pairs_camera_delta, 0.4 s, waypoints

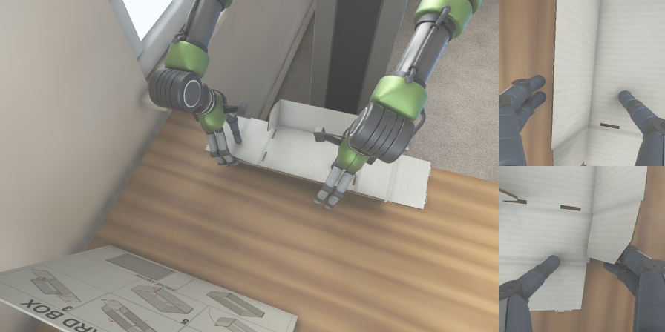R -37 -39 833, 37 68 64, -21 73 -65, 55, tips 0 -37 145, 12 36 147, -12 35 147. L 173 36 755, -24 60 76, 39 -66 64, 93, tips 0 56 145, 12 -54 147, -12 -54 147. Base. Camera 704, -10 -53 -84

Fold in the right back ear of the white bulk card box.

R: position x=+49 y=-31 z=+15 rotation rx=-0.4 ry=+1.1 rz=+1.3 grip=+6 thumb thumb_x=+0 thumb_y=-3 thumb_z=+0 index index_x=+0 index_y=+3 index_z=+0 middle middle_x=+0 middle_y=+4 middle_z=+0 | L: position x=+3 y=+2 z=+9 rotation rx=-2.0 ry=-0.4 rz=+0.4 grip=+5 thumb thumb_x=+0 thumb_y=+5 thumb_z=+0 index index_x=+0 index_y=+0 index_z=+0 middle middle_x=+0 middle_y=+0 middle_z=+0 | base forward=+0 left=+0 turn_left=+0.0
